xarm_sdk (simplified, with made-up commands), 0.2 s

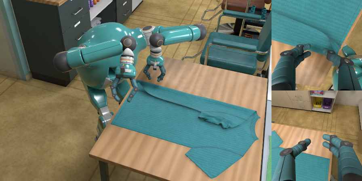R 602 -234 368, 52 -42 -75, -63 -78 0, 31, tips 0 -25 145, 12 24 147, -12 23 147. L 398 75 223, 0 0 -100, -63 -78 0, 31, tips 0 24 145, 12 -23 146, -12 -24 146. Base. Camera 1444 -696 1211, -65 41 -64, 52 85 1
right.set_servo_cartesian([601.8, -233.5, 367.8, -179.9, -41.8, -38.9])
right.set_gripper_position(211)
right.move_thumb(0.0, -24.9, 145.4)
right.move_index(11.5, 23.6, 146.9)
right.move_middle(-11.5, 23.5, 146.7)
left.set_servo_cartesian([397.8, 74.5, 222.7, -179.9, -0.1, -39.1])
left.set_gripper_position(207)
left.move_thumb(0.0, 24.4, 145.2)
left.move_index(11.5, -23.3, 146.3)
left.move_middle(-11.5, -23.6, 146.1)
base.move(0.0, 0.0, 0.0)

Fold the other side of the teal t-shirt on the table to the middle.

right.set_servo_cartesian([601.9, -234.0, 367.5, -179.8, -41.8, -38.9])
right.move_index(11.5, 24.3, 147.1)
right.move_middle(-11.5, 23.6, 146.6)
left.set_servo_cartesian([398.0, 74.0, 222.6, -179.8, 0.0, -39.1])
left.set_gripper_position(206)
left.move_thumb(0.0, 25.1, 145.3)
left.move_index(11.5, -23.6, 146.4)
left.move_middle(-11.5, -24.2, 146.2)
base.move(0.0, -13.0, 1.8)
